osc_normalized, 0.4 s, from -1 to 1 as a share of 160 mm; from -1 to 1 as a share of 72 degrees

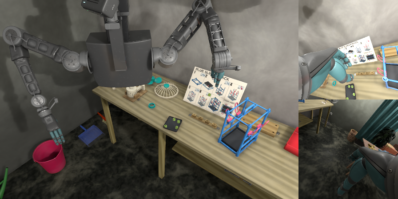R 219 -395 224, 0 0 -100, 83 56 0, 96, tips 15 -12 123, 21 106 124, 4 106 125, -13 107 122. L 113 522 453, -1 1 -100, 95 -30 -1, 26, tips 15 -26 124, 24 -68 126, 6 -67 125, -10 -40 66. Base. Camera 996 113 1078, -78 2 -63, 6 100 -3

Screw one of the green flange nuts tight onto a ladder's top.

[-0.152, 0.147, -0.166, -0.001, 0.002, 0.215, -1.00, 0.000, 0.000, 0.000, 0.000, 0.000, 0.000, 0.000, 0.000, 0.000, 0.000, 0.000, 0.000, 0.000, 0.000, 0.000, 0.000, 0.000, 0.000, 0.44, 0.000, 0.000, 0.000, 0.000, 0.000, 0.000, 0.000, 0.000, 0.000, 0.000, 0.000, 0.000, 0.000, 0.000, 0.000]
